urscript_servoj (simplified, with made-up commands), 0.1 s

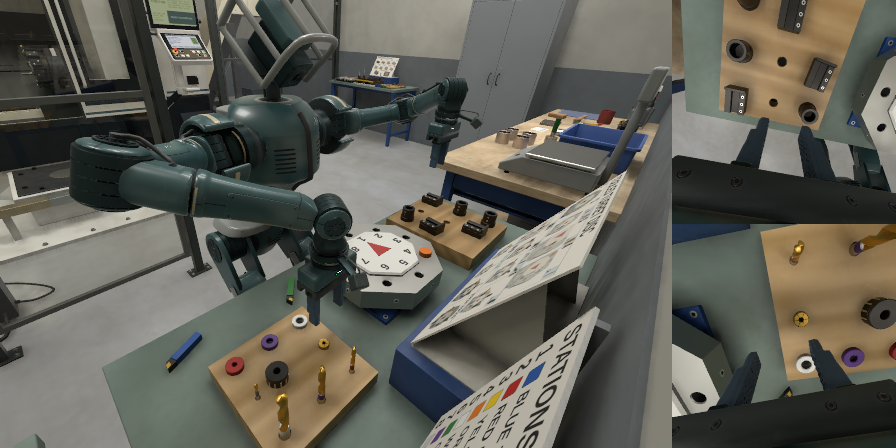R joints 116 53 -124 112 -79 73 -124, 424 -250 897, 0 1 -100, -6 -100 -1, 59. L joints 100 70 -75 111 102 -111 35, 387 337 1038, 1 0 -100, -14 -99 0, 36. Torso joints 336. Base. Camera 687 -593 1350, -51 69 -51, 79 61 4
right: servoj([2.0308, 0.9283, -2.1643, 1.9523, -1.3861, 1.2742, -2.1626])
right: rq_move(119)
left: servoj([1.7402, 1.2277, -1.3173, 1.9398, 1.7783, -1.9293, 0.6162])
left: rq_move(171)
set_torso([0.336])
set_base([0.000, 0.000, 0.0000])

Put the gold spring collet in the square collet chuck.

right: servoj([1.9978, 0.9512, -2.1867, 1.8837, -1.4066, 1.2485, -2.1809])
left: servoj([1.7384, 1.2292, -1.3183, 1.9416, 1.7766, -1.9273, 0.6159])
